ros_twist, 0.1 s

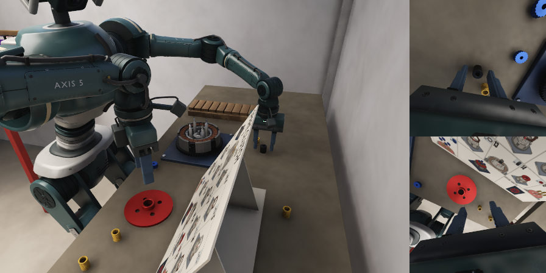R 343 -218 183, -1 -1 -100, 70 -72 0, 52. L 561 180 26, 0 -1 -100, -100 1 0, 43. Base. Camera 607 -600 531, -27 81 -52, 95 30 -3

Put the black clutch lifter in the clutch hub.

right_twist: {linear: {x: 0.000, y: 0.000, z: 0.000}, angular: {x: 0.00, y: 0.00, z: 0.00}}
right_gripper: {position: 0.052}
left_twist: {linear: {x: 0.000, y: 0.000, z: 0.000}, angular: {x: 0.00, y: 0.00, z: 0.00}}
left_gripper: {position: 0.005}
cmd_vel: {linear: {x: 0.000, y: 0.000}, angular: {z: 0.00}}
